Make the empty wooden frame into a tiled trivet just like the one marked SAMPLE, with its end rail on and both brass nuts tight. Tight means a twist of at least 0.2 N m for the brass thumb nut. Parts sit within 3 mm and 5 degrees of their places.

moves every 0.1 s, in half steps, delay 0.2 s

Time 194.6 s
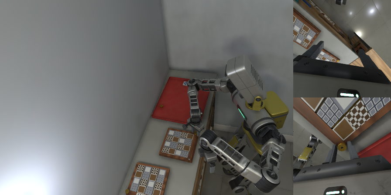C545 R528860506500600500428500569034e534810577 L532796415500600500520500402110e585762371

R500500500500390498500
R500500500500392498500e494478501
R500500500500392500500
R500498500500390500500
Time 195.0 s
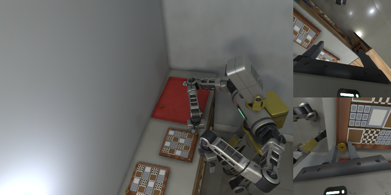C545 R528860506500600500400500495034e534808577 L532796415500600500520500402110e585762371

R500500500500390500500
R500500500500390500500
R500500500500390500500
R500500500500390500500
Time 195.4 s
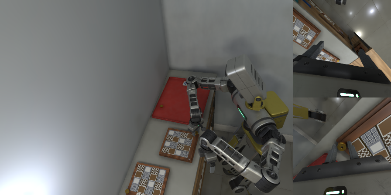C545 R528860506500600500427500432034e533804578 L532796415500600500520500402110e585762371

R500500500500390498500
R500500500500390498500
R500500500500390500500
R500500500500390500500
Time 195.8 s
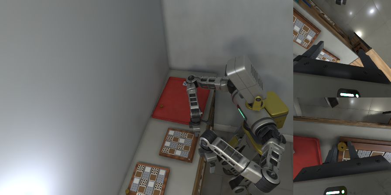C545 R528860506500600500508500400034e532802578 L532796415500600500520500402110e585762371

R500500500500398500500
R500500500500436500500
R500500500500476500500
hold
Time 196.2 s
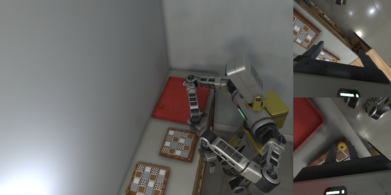C545 R528860506500600500571500429034e532800578 L532796415500600500520500402110e585762371

R500500500500500500500
R500500500500500500466
hold
hold
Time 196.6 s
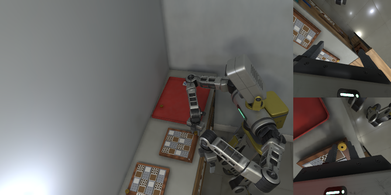C545 R528860506500600500583500444034e532800578 L532796415500600500520500402110e585762371

hold
R500500500500508500500
R500500500500546500500
R500500500500586500500e500500500
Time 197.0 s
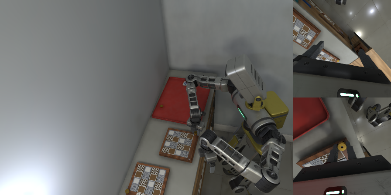C545 R528860506500600500583500444026e532800578 L532796415500600500520500402110e585762371

R500500500500606500500
R500500500500610500500
R500500500500612500500
R500500500500612500500
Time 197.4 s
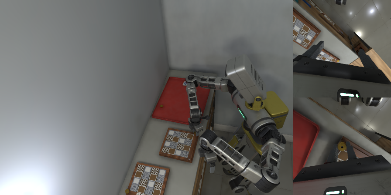C545 R528860506500600500535500406026e532801578 L532796415500600500520500402110e585763371

R500500500500612500500
R500500498500610500500
R500500498500610500500
R500500498500612500500
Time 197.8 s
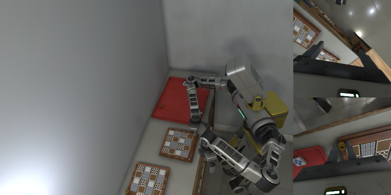C545 R528860506500600500455500411026e533803578 L532796415500600500520500402110e585762371

R500500498500612500500
R500500498500612500500
R500500498500612500500
R500500498500610500500e502506498
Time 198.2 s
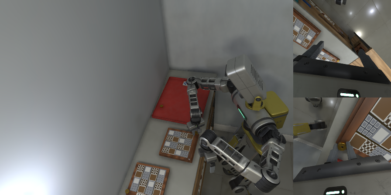C545 R528860506500600500404500471026e533806578 L532796415500600500520500402110e585762371

R500500498500610500500
R500500498500612500500
R500500498500612500500
R498500498500612500500
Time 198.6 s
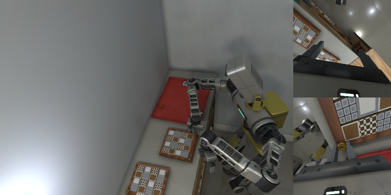C545 R528860506500600500413500550026e534808578 L532796415500600500520500402110e585762371

R498500498500612500500
R498498498500612500500
R498498498500610500500
R498498498500610500500
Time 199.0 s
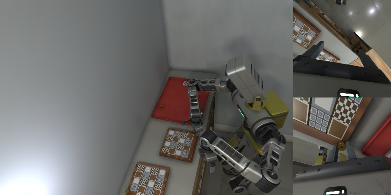C545 R528860506500600500477500597026e535812577 L532796415500600500520500402110e585762371

R498498498500612502500
R498498498500612502500e502508498
R498498500500612500500
R498498500500604500510
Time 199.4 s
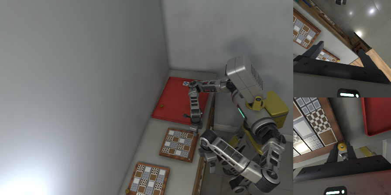C545 R528860506500600500555500584026e536816577 L532796415500600500520500402110e585762371

R498498500500566500508
R500500500500518500500
R500502500500460500500
R500500500500414500500
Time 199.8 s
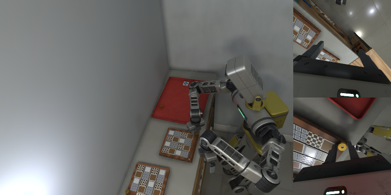C545 R528860506500600500592500539034e537818576 L532796415500600500520500402110e585762371

R500500500500394500500
R500500500500390500500
R502500500500390500500
R500500500500390500500
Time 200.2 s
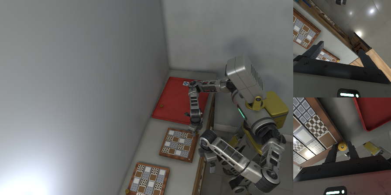C545 R527860506500600500554500584034e536816577 L532796415500600500520500402110e585762371

R500500500500390500500
R500500500500390500500
R500500500500390500500
R500500500500390500500
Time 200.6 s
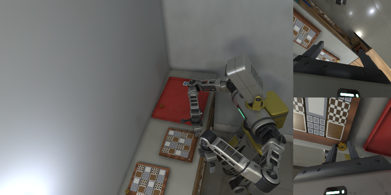C545 R528860506500600500476500597034e535813577 L532796415500600500520500402110e585762371

R500500500500390500500
R500500500500390500500
R500500500500390500500
R500500500500390500500
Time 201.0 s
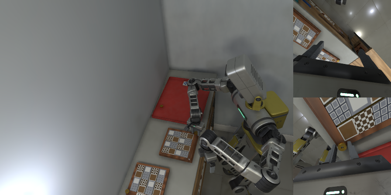C545 R528860506500600500413500550034e534810577 L532796415500600500520500402110e585762371

R500500500500390500500e494480501
R500498500500390498500
R500498500500390498500
R500500500500392500500
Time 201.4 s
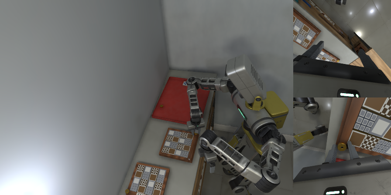C545 R528860506500600500404500472034e533807578 L532796415500600500520500402110e585762371

R500500500500392500500
R500500500500390500500
R500500500500390500500
R500500500500390500500
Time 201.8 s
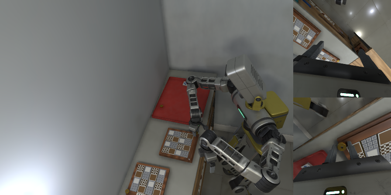C545 R528860506500600500453500412034e533804578 L532796415500600500520500402110e585762371

R500500500500390500500
R498500500500390500500
R500500500500390500500
R500500500500398500500e496482501
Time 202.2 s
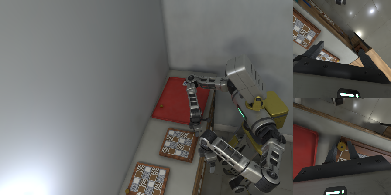C545 R528860506500600500522500402034e532802578 L532796415500600500520500402110e585762371

R500500500500434500500
hold
hold
hold
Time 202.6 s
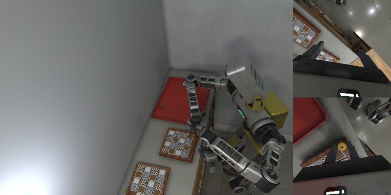C545 R528860506500600500579500439034e531799578 L532796415500600500520500402110e585763371

R500500500500500500466
hold
hold
hold
R500500500500524500500
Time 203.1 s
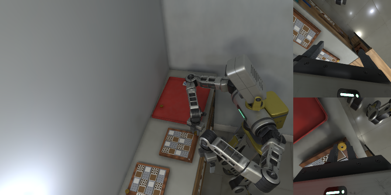C545 R528860506500600500579500439026e531799578 L532796415500600500520500402110e585763371

R500500500500564500500
R500500500500592500500
R500500500500602500500
R500500500500604500500
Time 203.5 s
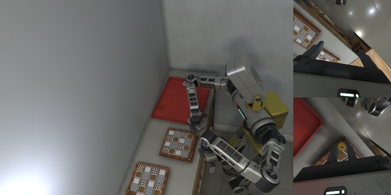C545 R527860506500600500558500418026e532800578 L532796415500600500520500402110e585763371

R502500500500604500500
R502500500500604500500
R502500500500604500500
R502500498500604500500
